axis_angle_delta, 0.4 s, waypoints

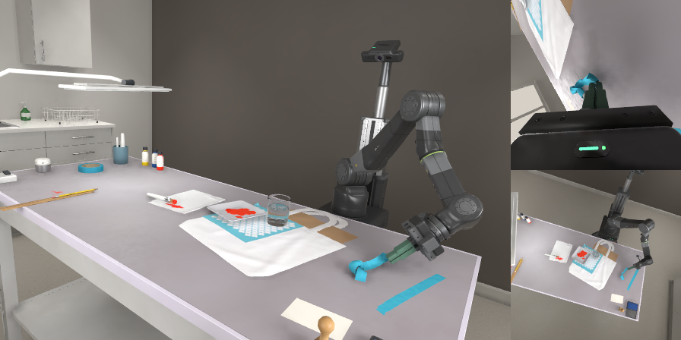R 537 306 30, 46 -60 -66, -40 52 -75, 2. Camera 1458 490 450, -79 -57 -23, -59 80 7

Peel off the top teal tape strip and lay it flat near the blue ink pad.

position: -0.3 0.2 -0.1; rotation: 0.11 -0.78 -0.62 0.3; gripper: 0.0
